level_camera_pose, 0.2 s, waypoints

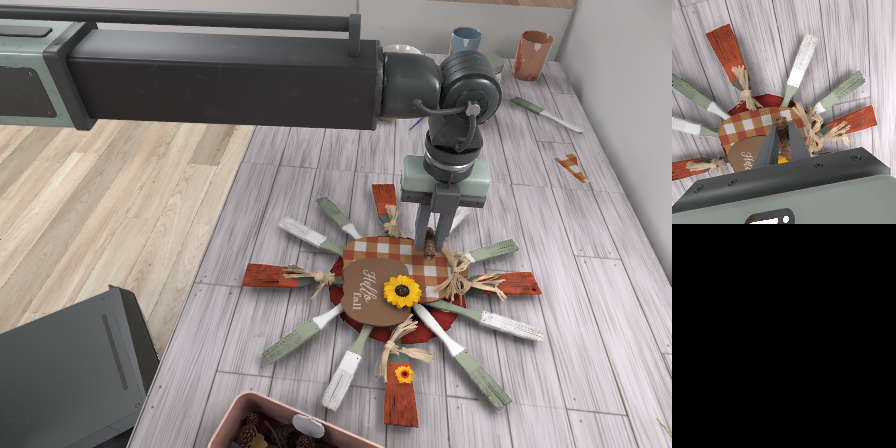R 152 523 475, -1 100 0, 100 1 -9, 17. Camera 1350, 1 72 70, 100 -2 0
R538631369499600500600501491017

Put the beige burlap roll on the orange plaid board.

R538634369499600500600501491015
